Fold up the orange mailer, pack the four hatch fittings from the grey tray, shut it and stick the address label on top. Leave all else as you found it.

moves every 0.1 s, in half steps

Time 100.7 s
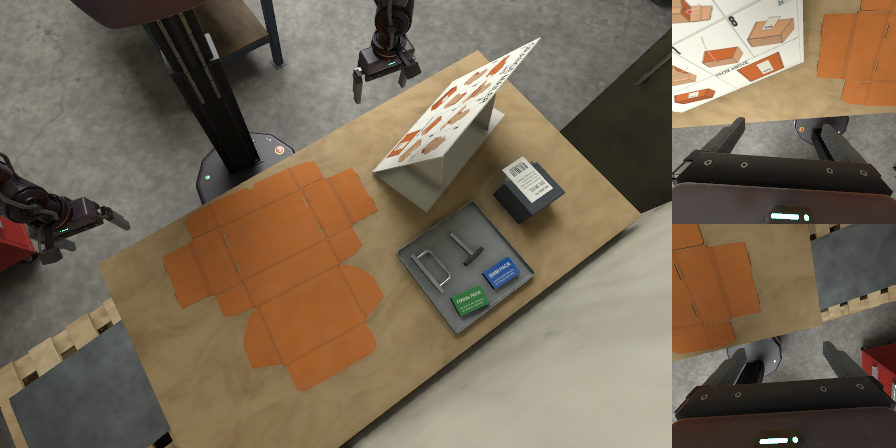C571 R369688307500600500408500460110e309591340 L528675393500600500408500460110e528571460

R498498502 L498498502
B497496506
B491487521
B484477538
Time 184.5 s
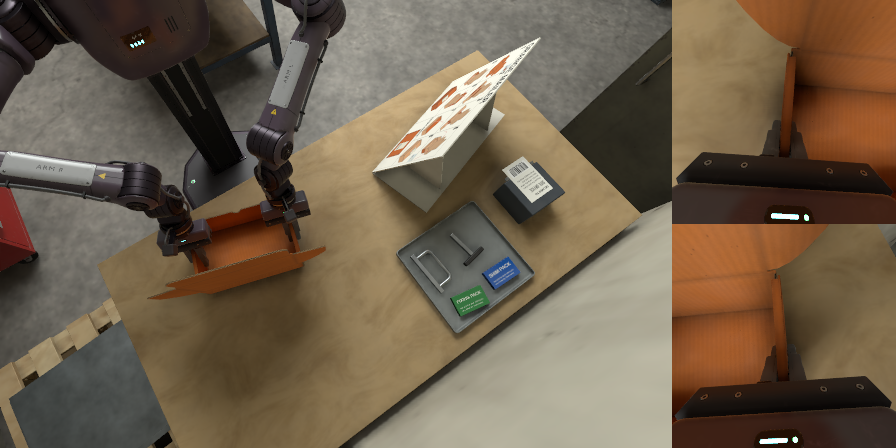C571 R416722297513589456404500471010e339628322 L474721315513589456404500471009e493629407

R500526502 L498532502
R500528502500500502532 L498528502502500502533
L498528502
R500524502500500500500
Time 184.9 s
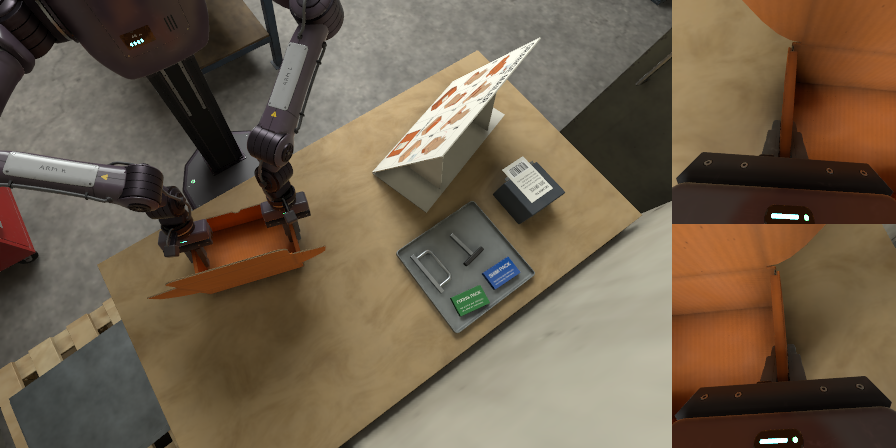C571 R416723297513589457404500471010e340628322 L474722315513589457404500471010e492630407

hold
hold
hold
hold
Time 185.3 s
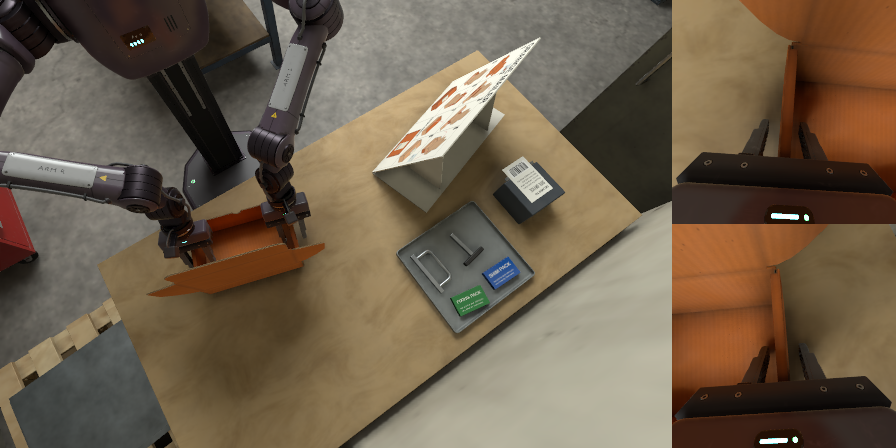C571 R416723298513590458404501471042e340629322 L474723315512590458404499471042e492630407

R496522497493500505500 L504522501497500494500
R494522497491500511500e522518499 L508522501499500488500
R489522495490500515500e526524499 L510522503502500484500
R489522495490500517500e534520498 L510522503502500482500
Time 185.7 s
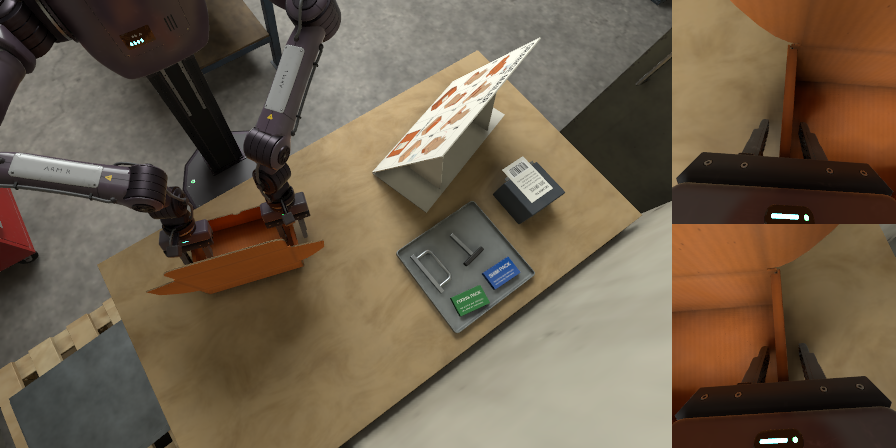C571 R415723297508590457405494471042e342630322 L475723316517590460404506472042e490630405

R489522495490502515500 L510522503502500482500
R492522497492502513500 L508522503500500486500
hold
R498522498492500503500
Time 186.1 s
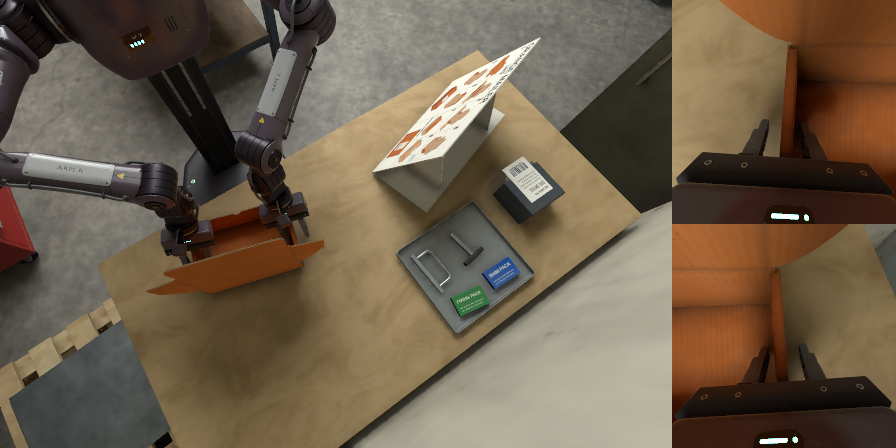C571 R413723297500589455405486471042e347630322 L476723316525589462405514472042e488629403

hold
R498522498 L502520500
R498512498 L502512500
R500500498496500499500 L500500500496500500500
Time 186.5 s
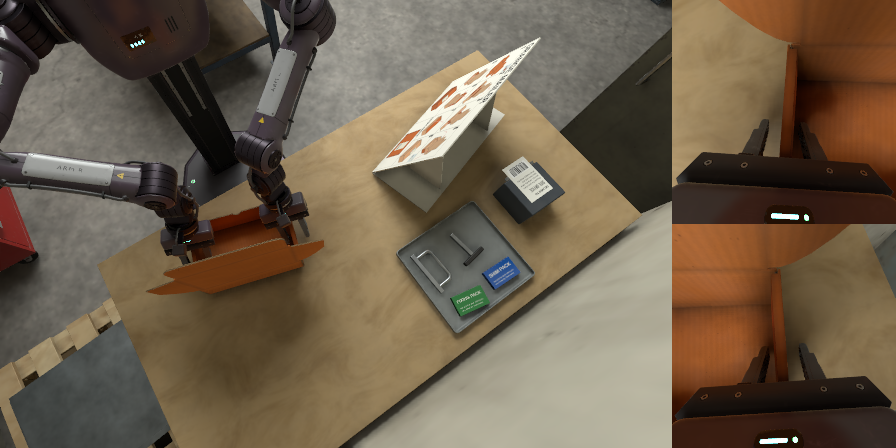C571 R413723297501589455405486471042e347630322 L476723316525589462405514472042e488629403

R502476500495500495500 L498476498495500505500e512484513
R504452500497502490500e484470502 L496452499493500507500e516472516
R505438505499502488500e478464503 L494434503493498509500e516470518
R503440510501500490500e478474503 L493438507495498509500e514476518
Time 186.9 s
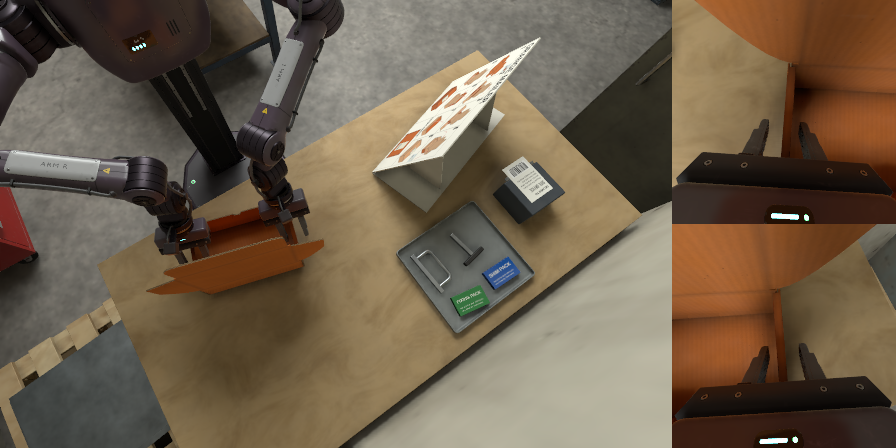C571 R415714296506589454404492471042e342625323 L476714315520589459405508471042e491624406

R501464506 L495464505e505488507
R500488502 L498490500500500502500
R500502500500500500500
hold
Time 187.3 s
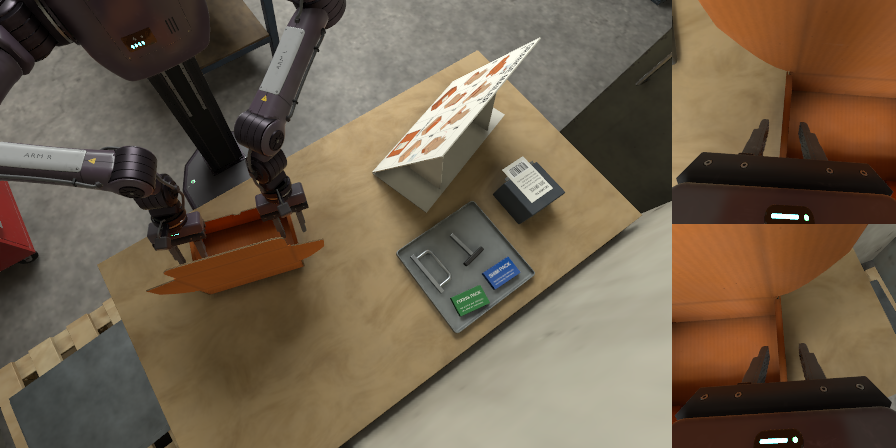C571 R415710297508589455404494471042e340623323 L475710315517589459404505471042e492622408

hold
hold
R499498506 L501498506
R501498506 L503498508
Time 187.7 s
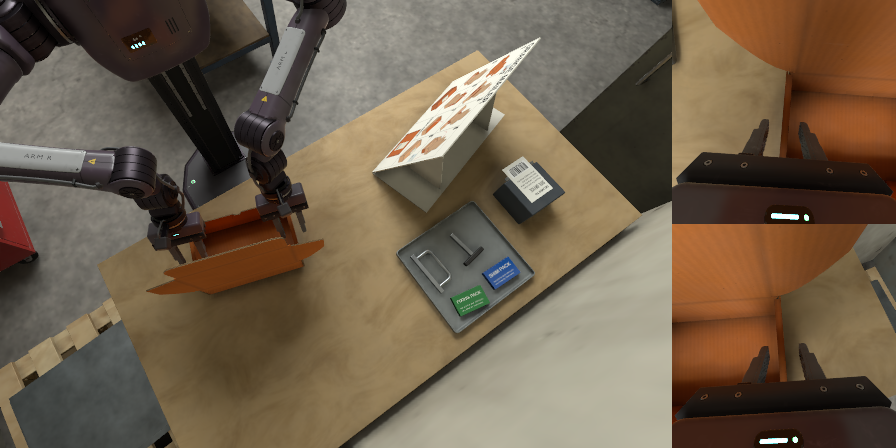C571 R415710297508589455404494471042e340623323 L475710315517589459404505471042e492622408

hold
hold
hold
hold
